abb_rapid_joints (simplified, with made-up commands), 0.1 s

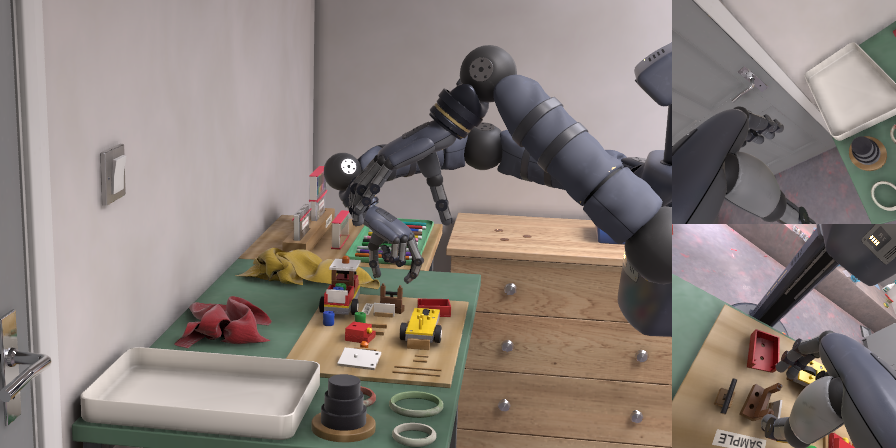R joints 100 33 -107 64 -49 108 50, 530 -232 936, 0 0 -100, -95 31 0, 49, tips 15 14 124, 23 79 125, 6 79 125, -10 40 66, -21 39 59. L joints 121 66 -80 91 88 -95 25, 520 390 1200, 0 0 -100, -100 0 0, 96, tips 15 12 123, 21 -106 124, 4 -106 125, -13 -107 122, -28 -104 102. Torso joints 620. Camera 533 1865 1550, 5 -97 -24, -100 -6 2
T_ROB_R: MoveAbsJ [100.0,32.5,-107.4,64.1,-49.1,107.6,50.4], v10, fine, tool0;
T_ROB_R: g_MoveTo 49.4;
T_ROB_R: Set_thumb [14.8,14.5,124.1];
T_ROB_R: Set_index [23.4,78.7,125.4];
T_ROB_R: Set_middle [6.5,79.1,125.1];
T_ROB_R: Set_ring [-9.7,40.2,65.9];
T_ROB_R: Set_little [-21.3,39.3,59.3];
T_ROB_L: MoveAbsJ [121.1,65.8,-80.1,91.1,87.7,-94.6,25.0], v10, fine, tool0;
T_ROB_L: g_MoveTo 96.0;
T_ROB_L: Set_thumb [15.1,12.0,123.1];
T_ROB_L: Set_index [21.1,-105.7,124.2];
T_ROB_L: Set_middle [4.0,-106.2,125.3];
T_ROB_L: Set_ring [-12.5,-106.9,121.5];
T_ROB_L: Set_little [-28.1,-104.4,102.2];
Set_torso [620.1];

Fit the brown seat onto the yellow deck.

T_ROB_R: MoveAbsJ [99.3,32.5,-107.6,64.0,-49.5,106.9,50.1], v30, fine, tool0;
T_ROB_R: g_MoveTo 49.5;
T_ROB_R: Set_thumb [14.9,14.2,124.1];
T_ROB_R: Set_index [23.3,78.4,125.4];
T_ROB_R: Set_middle [6.4,79.2,125.1];
T_ROB_R: Set_ring [-9.8,40.2,66.0];
T_ROB_R: Set_little [-21.0,39.3,59.4];
